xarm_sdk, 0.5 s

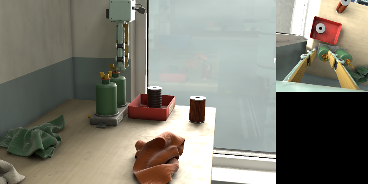R 458 754 198, 0 2 -100, -100 -8 0, 58. Base. Camera -934 375 436, 95 22 -24, 22 -98 0
arm.set_servo_cartesian([458.0, 754.0, 197.9, -179.8, 1.0, -85.2])
arm.set_gripper_position(280)
base.move(0.0, 0.0, 0.0)

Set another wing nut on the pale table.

arm.set_servo_cartesian([437.8, 774.7, 198.1, -180.4, 0.0, -85.8])
base.move(-0.2, -0.2, 0.1)
